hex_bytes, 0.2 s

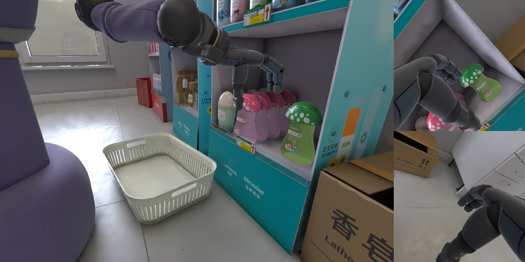R -161 -42 -176, 0 100 0, 95 0 -32, 83, tips 17 -11 104, 26 92 107, 7 92 107. L 123 69 400, 34 92 19, -88 38 -28, 72, tips 16 4 106, 26 -84 107, 7 -84 107. Camera 429, 0 35 94, 100 1 0

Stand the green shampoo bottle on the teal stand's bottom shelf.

8008008008008008000008008008008008008008008008007F286A7D7800800800218800800800800800800800800800
